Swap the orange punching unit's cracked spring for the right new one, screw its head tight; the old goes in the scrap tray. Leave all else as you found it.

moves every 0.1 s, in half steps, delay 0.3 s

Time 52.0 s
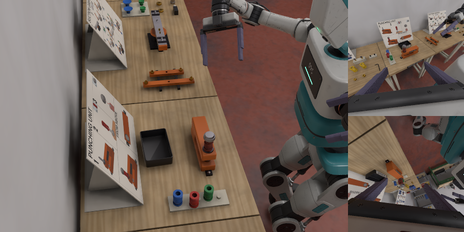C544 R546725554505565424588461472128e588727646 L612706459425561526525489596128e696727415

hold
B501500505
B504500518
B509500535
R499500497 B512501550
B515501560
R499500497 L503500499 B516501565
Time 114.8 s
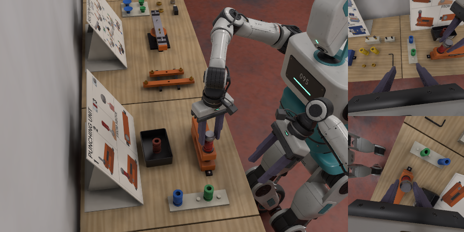C544 R531754484500600500411500454049e547685557 L563742441448585489478500598071e639719395

R500500500500384500500
R500500500500384500500
R500500500500384500500
R500502500500384500500e496510502
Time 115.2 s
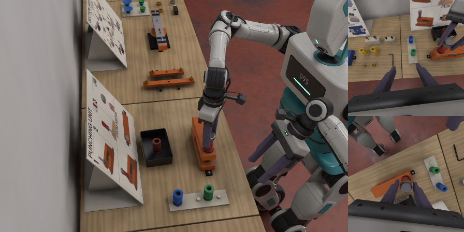C544 R531754484500600500470500405049e545688558 L563742441448585489479500598071e639719395

R500500500500384500500
R500500500500384500500
R500500500500384500500
R499500501500384500500
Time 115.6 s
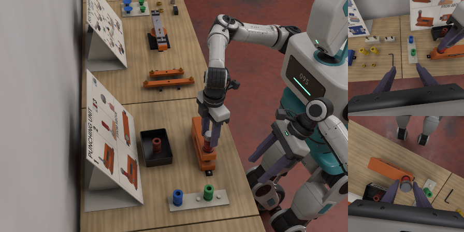C544 R531754484500600500554500416049e544691558 L563742441448585489478500598071e639719395

R500500500500384500500
R500502500500386500500
R500500500501386499500
R500500500501384499500
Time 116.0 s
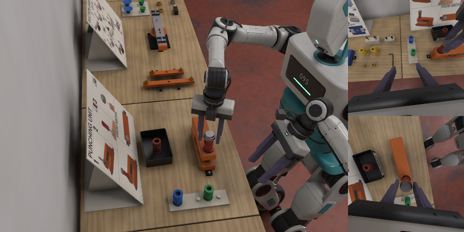C544 R531754484500600500599500488049e542694558 L563742441448585489478500598071e639719395

R501500499500384500500
R500500500500384500500
R500500500500384500500
R500500500500384500500
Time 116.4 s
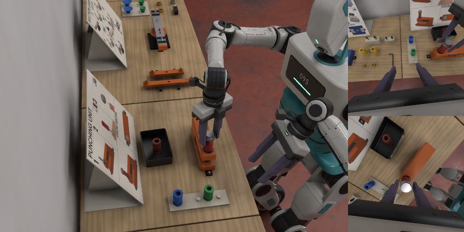C544 R531754484500600500574500568049e542697557 L563742441448585489478500598071e639719395

R500500500500384500500
R500500500500384500500
R500500500500384500500
R500500500500392500481
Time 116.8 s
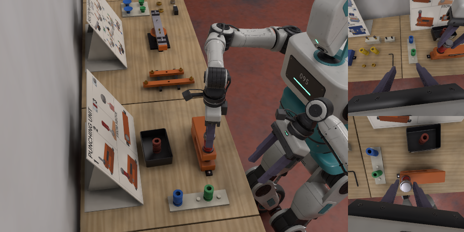C544 R531754484500600500495500600049e541699557 L563742441448585489478500598071e639719395

R500500500501432501500
R500500500501476501500
hold
hold
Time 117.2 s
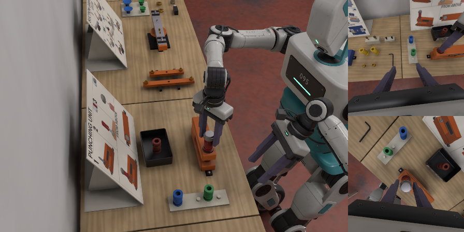C544 R531754484500600500422501562049e541701557 L563742441448585489478500598071e639719395

hold
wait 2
R500500500500548500500e501490501
R500500500500598500500
R500500500500616500500
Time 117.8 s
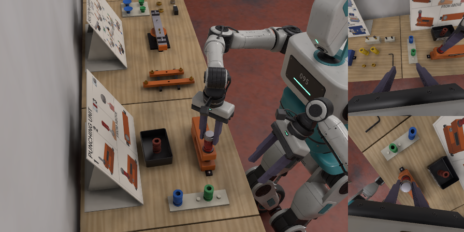C544 R531754484500600500416500553039e541701557 L563742441448585489478500598071e639719395

R500500500500616500500
R500500500500616500500
R500500500500616500500
R500500500500616500500
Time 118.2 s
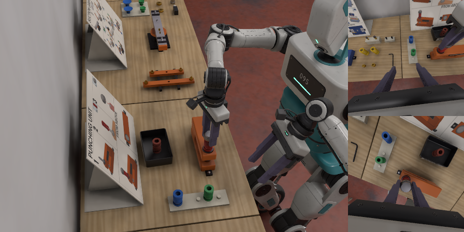C544 R531754484500600500468500595039e541700557 L563742441448585489478500598071e639718395

R500500500500616500500
R500500500500616500500
R500500500500616500500e504484504
R500500500500616500500
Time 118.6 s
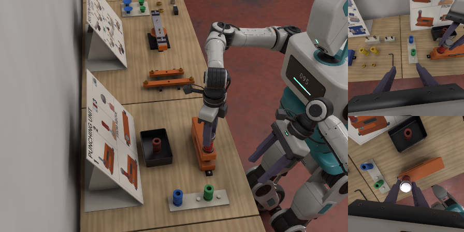C544 R531754484500600500552500585039e541698557 L563742441448585489478500598071e639718395

R500500500500616500500
R500500500500616500500 L500500500
R500500500500616500500
R500500500500616500500
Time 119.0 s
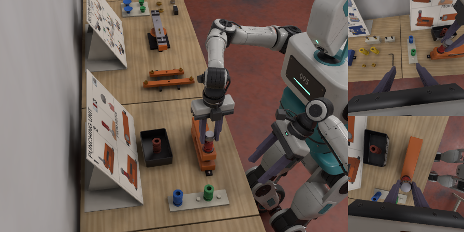C544 R531754484500600500599500515039e542695558 L563742441448585489478500598071e639719395

R500500500501616501500
R500500500501616501500
R500500500500616500500
R500500500500616500500e508478499
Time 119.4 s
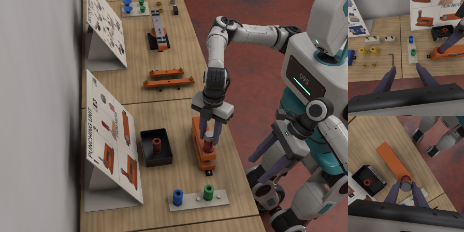C544 R531755484500600500575500434039e543693558 L563742441448585489479500598071e639719395

R500500500501616501500
R500500500500616500500
R500500500500616500500
R500500500500616500500
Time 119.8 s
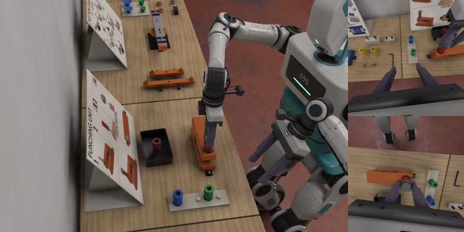C544 R531755484500600500497500400039e544690558 L563742441448585489478500598071e639719395

R500500500500608500510
R500500500500568500500
hold
hold
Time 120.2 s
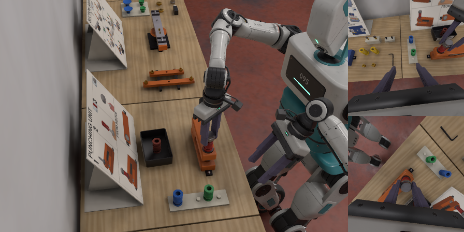C544 R531755484500600500422500437039e546686558 L563742441448585489478500598071e639719395

hold
hold
R500500500500452500500
R500500500500404500500
R500500500501386499500
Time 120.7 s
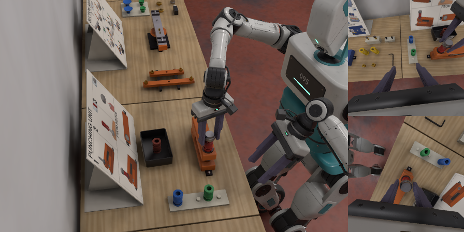C544 R531755484500600500411500454049e546685558 L563742441448585489478500598071e639719395

R500500500501384501500
R500502500500384500500
R500500500500384500500
R500500500500384500500
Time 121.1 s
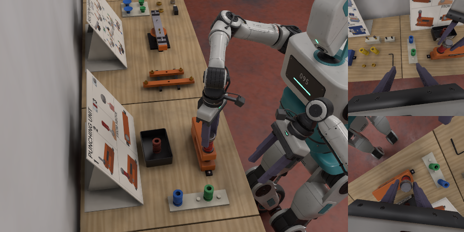C544 R531754484500600500460500408049e545688558 L563742441448585489478500598071e639719395

R500500500500384500500
R500500500500384500500
R500500500500384500500
R500500500500384500500e497506500
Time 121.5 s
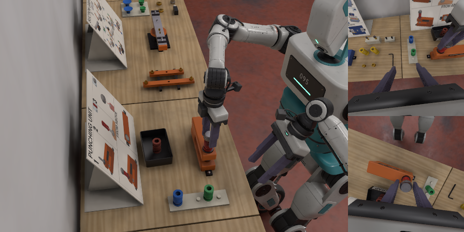C544 R531755484500600500545500410049e544691558 L563742441448585489478500598071e639719395

R500502500500384500500
R500502500500384500500
R500500500501384499500
R500498500501384499500
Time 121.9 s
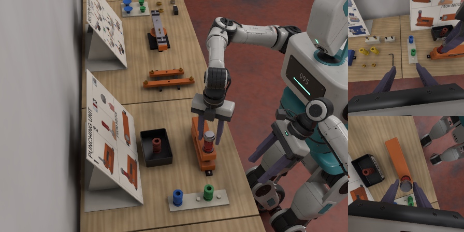C544 R531755484500600500597500477049e543694558 L563742441448585489478500598071e639718395

R500500500500384500500
R500500500500384500500
R500500500500386500500
R500500500500386500500
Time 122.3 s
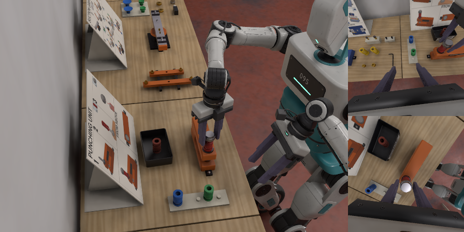C544 R531755484500600500580500560049e542696557 L563742441448585489478500598071e639718395

R500502500500384500500
R500500500501384499500
R500500500501384499500
R500500500500384500500
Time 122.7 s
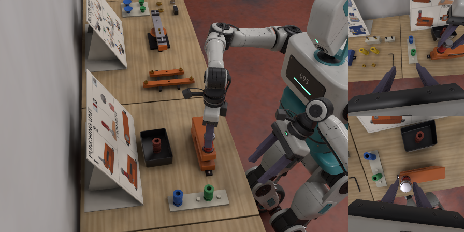C544 R531755484500600500506500600049e541699557 L563742441448585489478500598071e639718395

R500500500500392500481
R500500500500432500500
R500500500500476500500
hold
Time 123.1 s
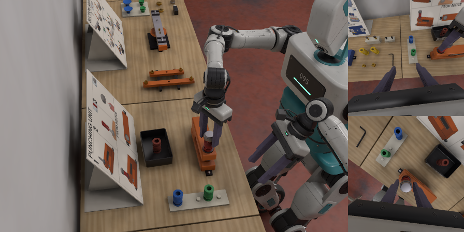C544 R531755484500600500428500569049e541701557 L563742441448585489478500598071e639718395

hold
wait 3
R500500500500548500500
R500500500500596500500
R500500500500614500500e503486503
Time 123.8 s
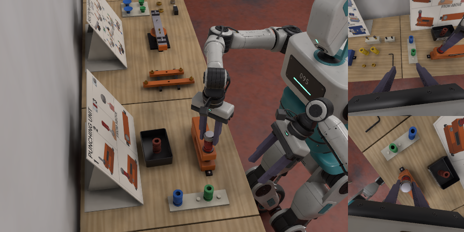C544 R531755484500600500416500554039e541701557 L563742441448585489478500598071e639718395

R500500500501616501500
R500500500501616501500
R500500500501616501500
R500500500501616501500
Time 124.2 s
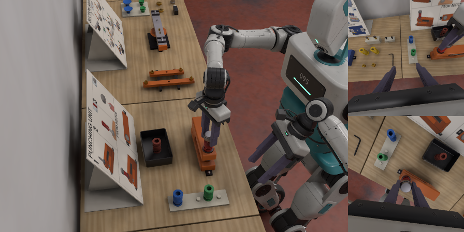C544 R531755484500600500458500591039e541700557 L563742441448585489478500598071e639719395

R500500500500616500500
R500500500500616500500
R500500500500616500500
R500500500500616500500
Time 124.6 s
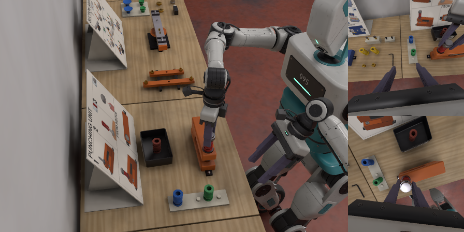C544 R531755484500600500532500595039e541698557 L563742441448585489478500598071e639719395

R500500500500616500500
R500500500500616500500
R500500500500616500500e506482500
R500500500500616500500
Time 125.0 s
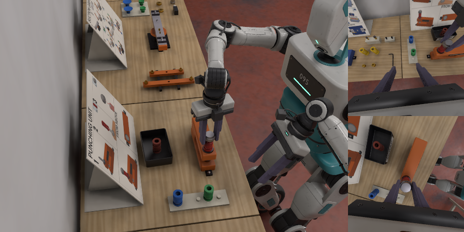C544 R531755484500600500593500536039e542696558 L563742441448585489478500598071e639719395

R500500500500616500500
R500500500500616500500
R500500500500616500500
R500500500500616500500
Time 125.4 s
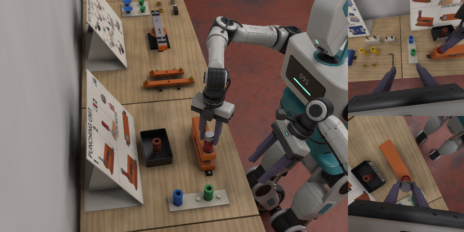C544 R531755484500600500582500443039e543693558 L563742441448585489478500598071e639719395

R500500500500618500500
R500500500500616500500
R500500500500616500500
R500500500500616500500e511476496
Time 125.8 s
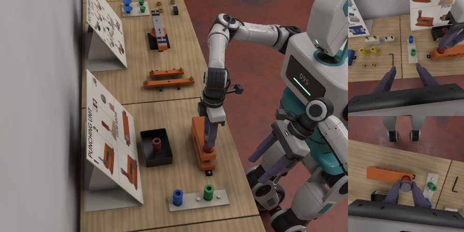C544 R531755484500600500509500400039e544690558 L563742441448585489478500598071e639719395

R500500500500608500510
R500500500500568500500
hold
hold
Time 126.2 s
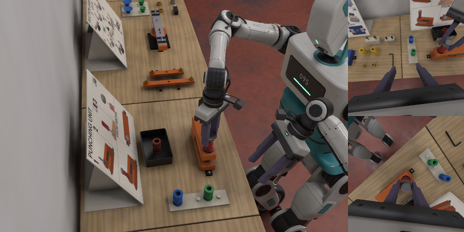C544 R531755484500600500437500422039e546686558 L563742441448585489478500598071e639719395

R500500500500500500500
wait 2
R500500500500452500500
R500500500500402500500
R499500501500384500500
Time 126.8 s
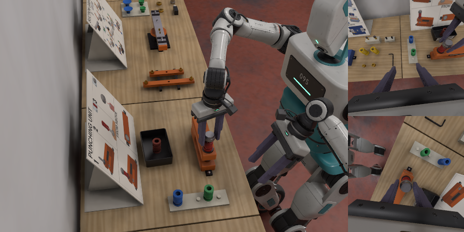C544 R531755484500600500411500454049e547685557 L563742441448585489478500598071e639719395

R500500500500384500500
R500500500500384500500
R500500500500384500500
R500500500500384500500
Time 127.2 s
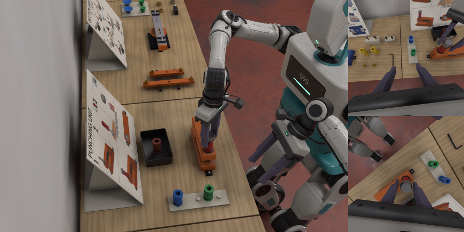C544 R531755484500600500450500413049e545688558 L563742441448585489478500598071e639719395

R500500500500386500500
R500500500500386500500
R500500500500384500500
R500500500500384500500
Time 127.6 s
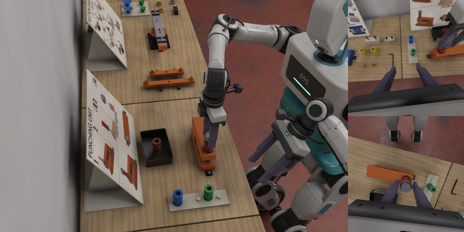C544 R531755484500600500535500406049e544691558 L563742441448585489478500598071e639719395

R500502500499384499500
R499502501500384500500
R500500500500384500500
R501500499500384500500
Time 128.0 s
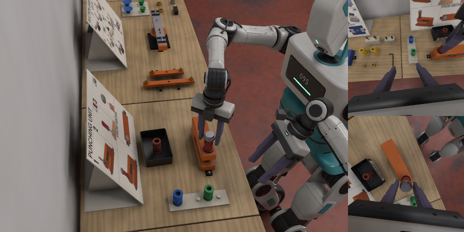C544 R531755484500600500594500466049e543695557 L563742441448585489478500598071e639719395

R501500499500384500500
R500500500500384500500e500500497
R500500500501384499500
R500500500500384500500
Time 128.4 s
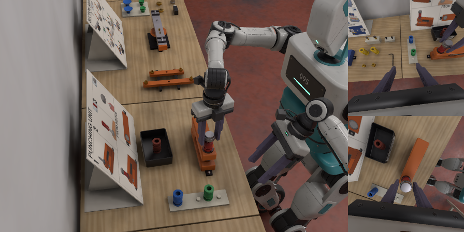C544 R531755484500600500586500550049e542697558 L563742441448585489478500598071e639719395

R500500500500384500500
R499500501500384500500
R500500500500384500500
R500500500500384500500
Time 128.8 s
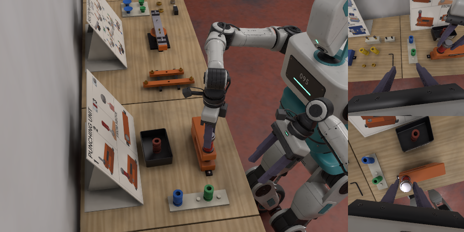C544 R531755484500600500517500599049e541699557 L563742441448585489478500598071e639719395

R500500500500392500480
R500500500500434500500
R500500500501476501500
hold
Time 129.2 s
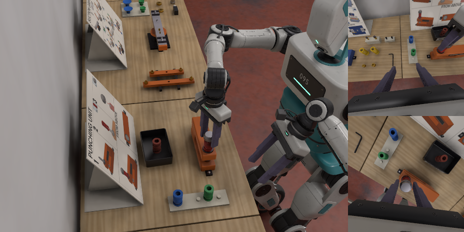C544 R531755484500600500435500576049e541701557 L563742441448585489478500598071e639719395

R500500500
hold
hold
hold
